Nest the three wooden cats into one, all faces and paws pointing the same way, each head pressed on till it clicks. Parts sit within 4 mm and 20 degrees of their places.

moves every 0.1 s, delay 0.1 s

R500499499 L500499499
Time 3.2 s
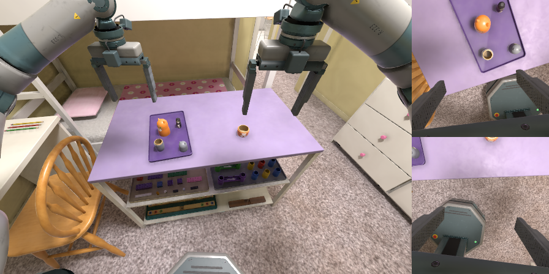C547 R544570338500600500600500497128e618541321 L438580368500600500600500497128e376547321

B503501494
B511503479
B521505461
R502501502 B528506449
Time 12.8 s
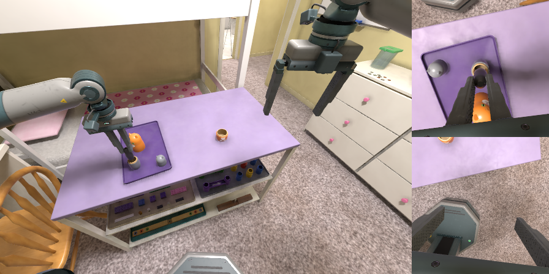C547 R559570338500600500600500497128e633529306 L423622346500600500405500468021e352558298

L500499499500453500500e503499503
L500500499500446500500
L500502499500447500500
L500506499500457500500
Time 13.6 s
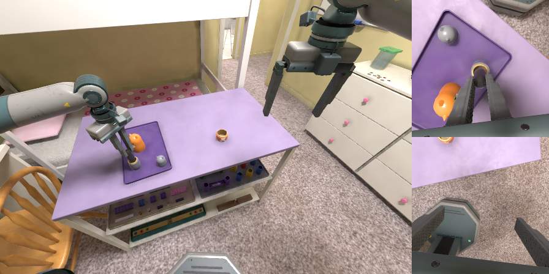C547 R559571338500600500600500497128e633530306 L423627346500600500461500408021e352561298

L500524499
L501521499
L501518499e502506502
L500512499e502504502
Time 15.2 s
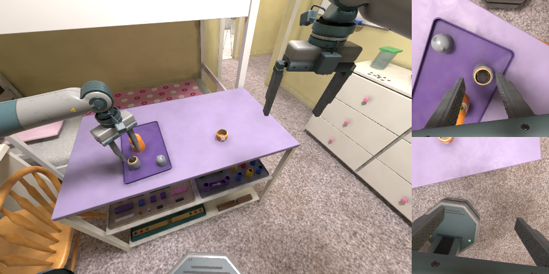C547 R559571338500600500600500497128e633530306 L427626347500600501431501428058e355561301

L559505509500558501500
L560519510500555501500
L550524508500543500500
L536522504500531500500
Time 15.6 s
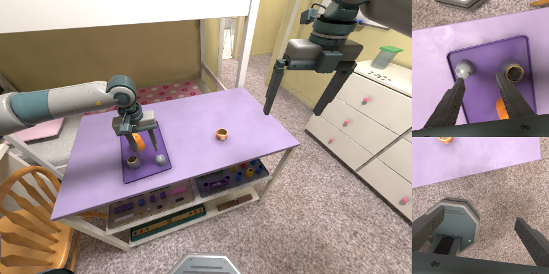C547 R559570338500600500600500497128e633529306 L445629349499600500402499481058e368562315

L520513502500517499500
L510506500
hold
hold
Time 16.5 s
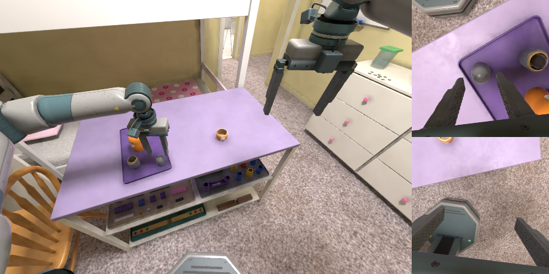C547 R559570338500600500600500497128e633529306 L450634350500600500400500501058e372565318

L500522499
L500526499
L500527499500501500500
L500523499
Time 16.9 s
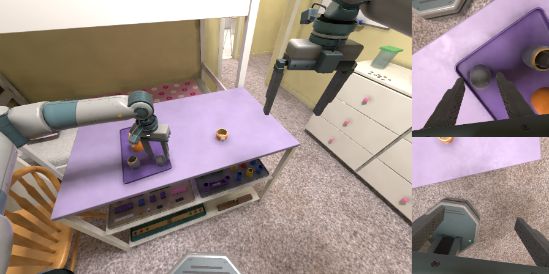C547 R559570338500600500600500497128e633529306 L450642350500600500400500507058e372569317

L500517499
L500510499
hold
L500501499
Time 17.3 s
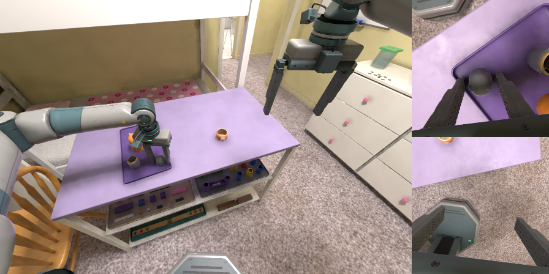C547 R559570338500600500600500497128e633529306 L450647350500600500400500507058e372571317

hold
L500500499500500500460
L500499499500500500460
L500499499500500500460
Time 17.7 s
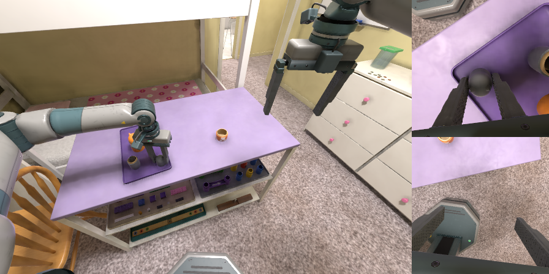C547 R559570338500600500600500497128e633529306 L450647350500600500400500507039e372571317

L500500499500500500490
L500500499500500500490
L500500499500500500490
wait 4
L500492499e501493502
L500482499500499500500
L497466499500492500500
L492454498500483500500
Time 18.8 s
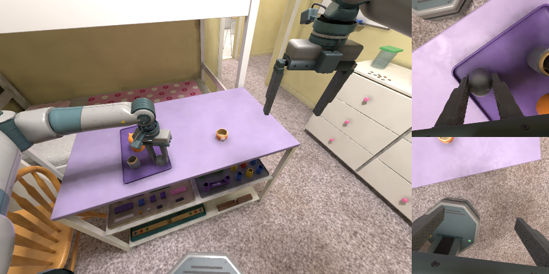C547 R559570338500600500600500497128e633529306 L450644350500600500400500506039e372569317

L483451496500471500500
L474455495499460500500
L467470493499452500500
L463483493499447500500e473491475
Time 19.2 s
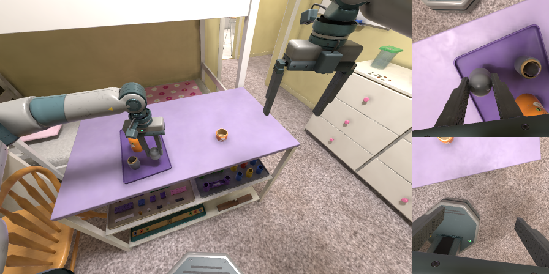C547 R559570338500600500600500497128e633529306 L444629349500600500404500473039e366562313

L461494492500445500500e475494474
L461498492500445500500
L462499492500447500500
L465499493500452500500
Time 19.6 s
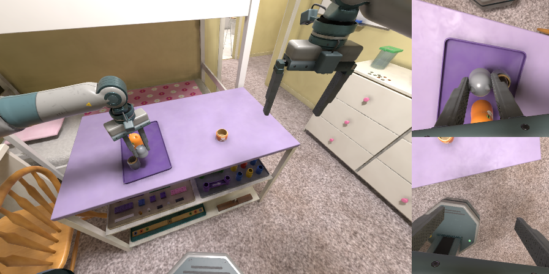C547 R559570338500600500600500497128e633529306 L432627347500600500436500423039e357560304

L473499495499462501500
L481499496499473501500
L490499497500485501500
hold
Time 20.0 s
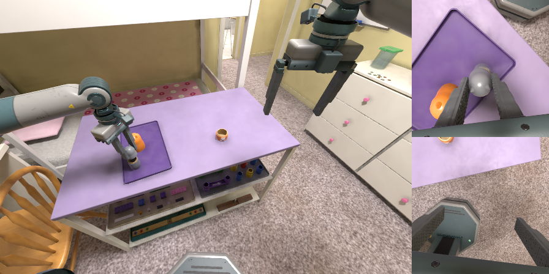C547 R559570338500600500600500497128e633529306 L424627346500600500473500404039e353561298

hold
L500499499
hold
hold
L500503499500500499500
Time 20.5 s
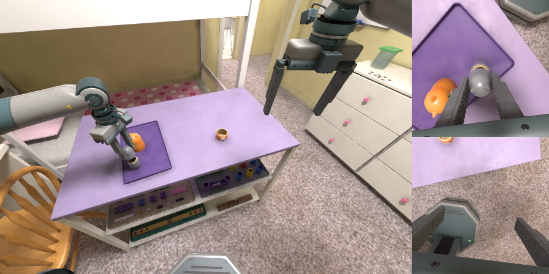C547 R559570338500600500600500497128e633529306 L423627346500600500477500403039e353560298

L500507499
L500513499
L500517499500501500500
L501518500
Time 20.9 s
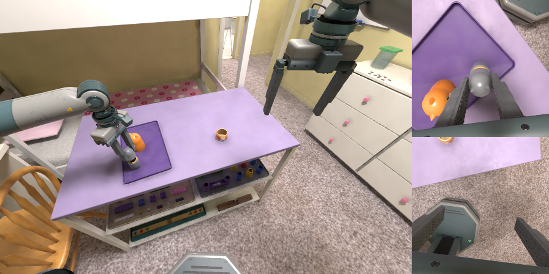C547 R559570338500600500600500497128e633529306 L423630346501600500477500403039e352562297

L501516499
L501513499
L500511499
L500511499
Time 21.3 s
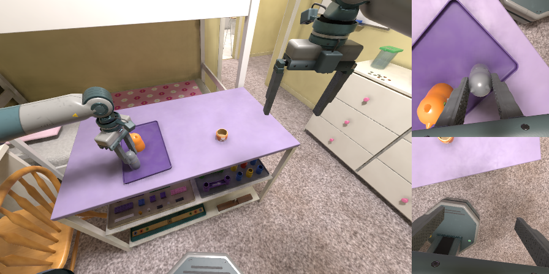C547 R559570338500600500600500497128e633529306 L423634346500600500476500403039e353564298

L500511499
hold
hold
hold
L500500499e499496500
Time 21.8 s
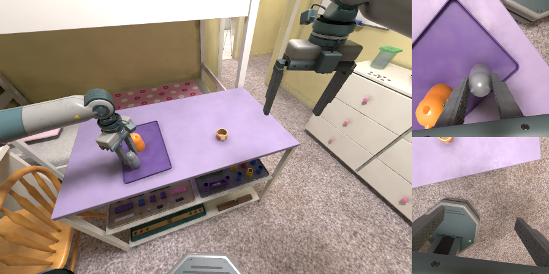C547 R559570338500600500600500497128e633529307 L422635346500600500476500403039e353565298

L501491499
L504475501500501499500
L509461503500504500500
L519460507500513500500
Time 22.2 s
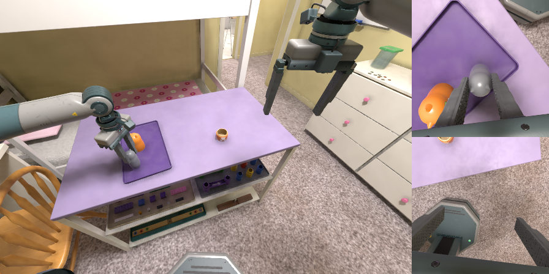C547 R559570338500600500600500497128e633529306 L424630346501600500475500403039e353561298

L529470511500525500500
L538484516500538500500
L543492519501549500500
L545497519501556500500e535499537
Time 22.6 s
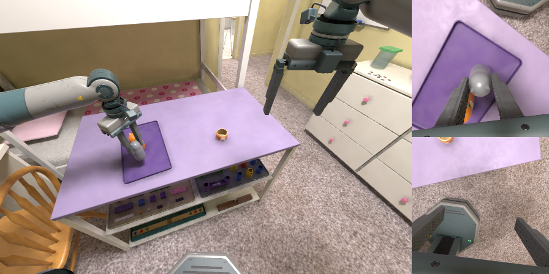C547 R559570338500600500600500497128e633529306 L434623351500600499443500418039e361559308

L546498519501559500500e537499536
L545498519501560500500e538499534
L545498519501560499500e539501532
L545499519501560499500e541500531
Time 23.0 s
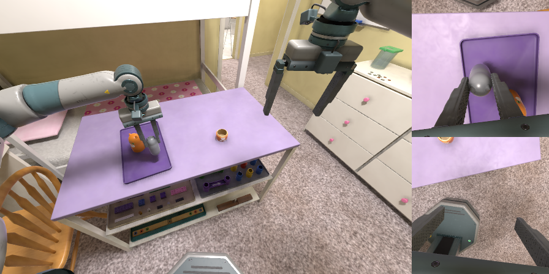C547 R559571338500600500600500497128e633529306 L449623357500600500404500471039e373559319

L545499519501560499500
L546499519501560500500
L546498519501560500500
L546499519501561500500
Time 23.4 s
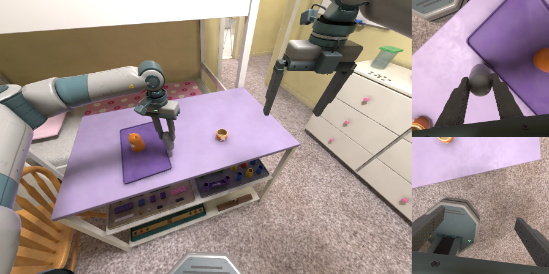C547 R559570338500600500600500497128e633529306 L463623364500600499407500538039e386559328

L545499519501561499500
L545499519501561499500
L545499520501560499500
L545498520501560500500
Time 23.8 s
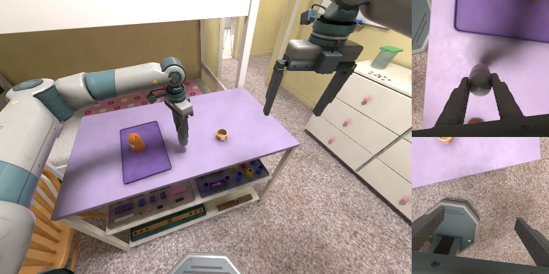C547 R559570338500600500600500497128e633529306 L478622370500600499452501588039e400559335

L545499519501560500500
L545498519501561500500
L544499519501561499500
L544498519501561499500
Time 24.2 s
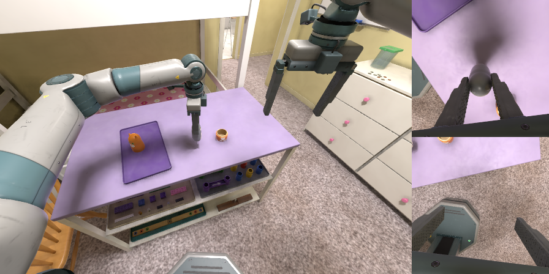C547 R559570338500600500600500497128e633529306 L493622377500600499518501598039e416558340

L544499519501560499500
L545498519501560499500
L544499519501560500500
L542498519501558500500
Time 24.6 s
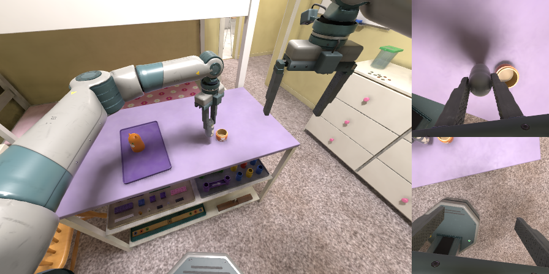C547 R559570338500600500600500497128e633529306 L507622383500600499575500566039e433557342

L538499517502553500500
L530499513502542499500
L521499508501530499500
L511498504501517499500
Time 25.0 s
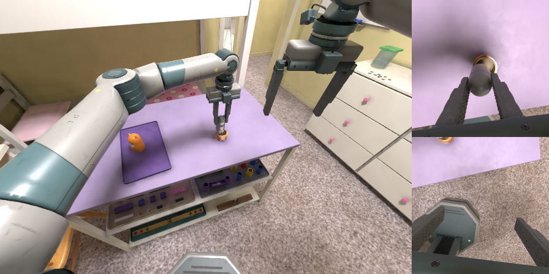C547 R559570338500600500600500497128e632529306 L518622388500600500598500520039e446556342

hold
hold
hold
L499499499
hold
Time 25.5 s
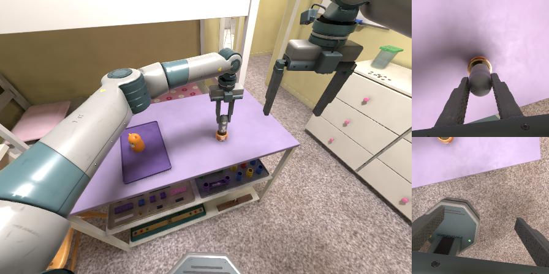C547 R559570338500600500600500497128e632529306 L520622389501600500599499513039e447556342

hold
hold
L498499499
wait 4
L499501498500500501500
L499503498
L499508498
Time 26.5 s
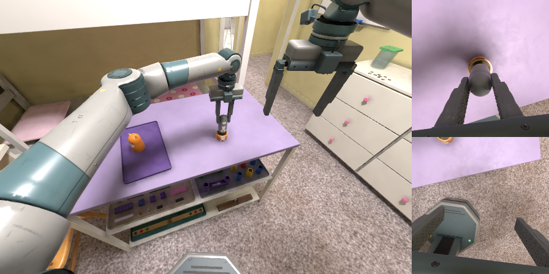C547 R559570338500600500600500497128e633529306 L519623389500600500599500513039e448556342

L499514499
L498520499
L498524499500500500500
L499524499
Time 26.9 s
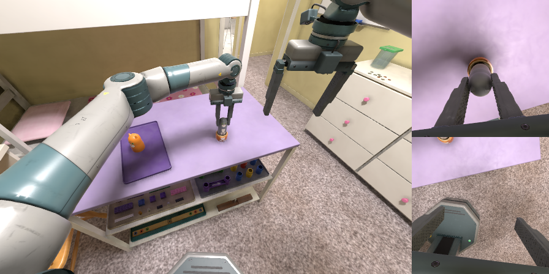C547 R559570338500600500600500497128e632529306 L519629389500600500599500513039e448559342

L499521498
L499515498
L499509499500500500519
hold
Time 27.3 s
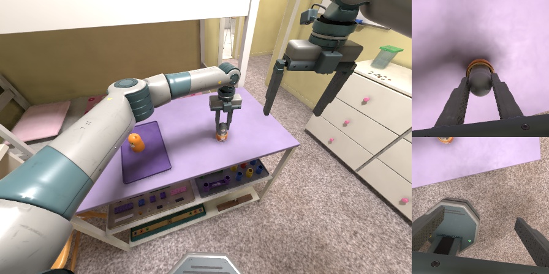C547 R559570338500600500600500497128e632529306 L519635389500600500599500513057e448563342

hold
hold
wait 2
L499491499
L499482499501500499500
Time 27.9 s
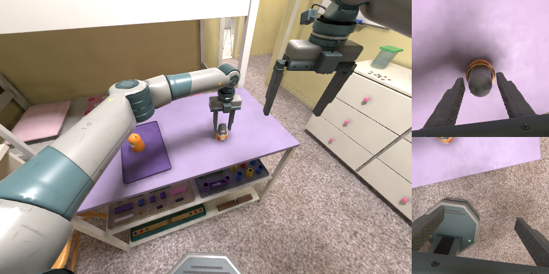C547 R559570338500600500600500497128e632529306 L519635389499600499599501513058e448563342

L499466499
L498456498
L492457498
L484468496
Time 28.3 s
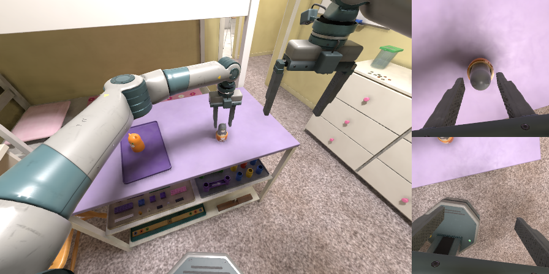C547 R559570338500600500600500497128e632529306 L519625389500600500599500513058e446557342

L467481494
L450491491
L436496489
L428498487500500500517
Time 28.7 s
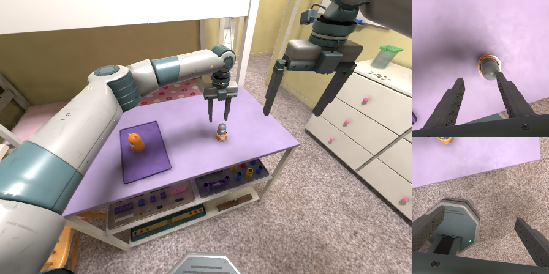C547 R559570338500600500600500497128e632529306 L508619387500600501599500513058e432554342

L425499486
L423499485
L423500485
L422500486
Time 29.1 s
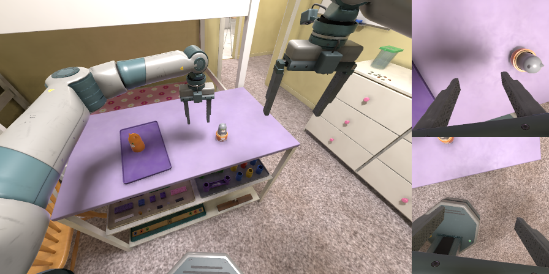C547 R559570338500600500600500497128e633529305 L485619383500600502599499513075e408555338

L423500486
L423500486
L423500486
L423499486
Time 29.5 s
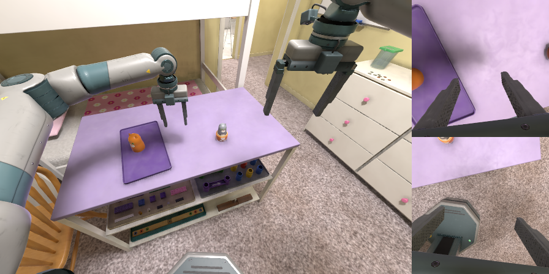C547 R559570338500600500600500497128e633529306 L460619379501600501599499513075e387555329

L424499486
L425500486e451498464
L428504487
L433508488
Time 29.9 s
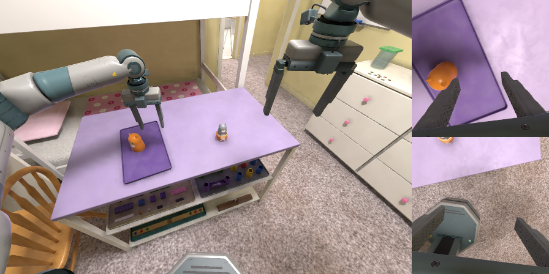C547 R559570338500600500600500497128e633529306 L436619375501600501599499513075e369555317

L447510490
L463510492
L480507496
hold
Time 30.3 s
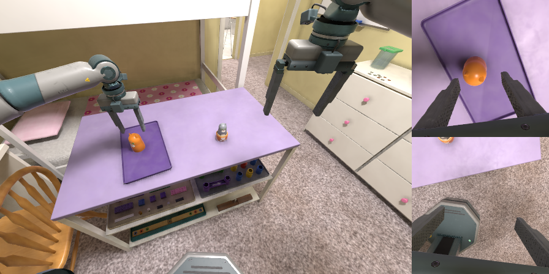C547 R559570338500600500600500497128e633529306 L419622372501600501599499513075e361557308

hold
L500499499
hold
hold
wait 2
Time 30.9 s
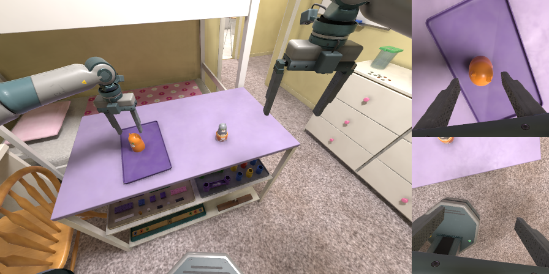C547 R559570338500600500600500497128e633529306 L418623372500600501599500513075e361557308

L502498499
hold
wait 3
L500501499
L500503500499500500500
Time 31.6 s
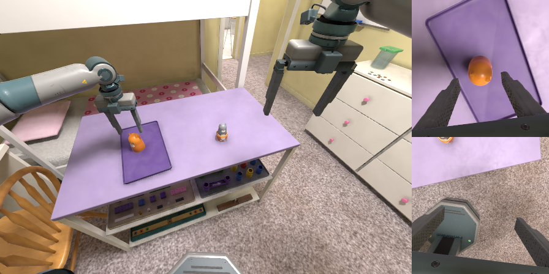C547 R559570338500600500600500497128e633529306 L418623372500600501599500513075e361557308

L500509500
L500515499
L500524499
L500530499
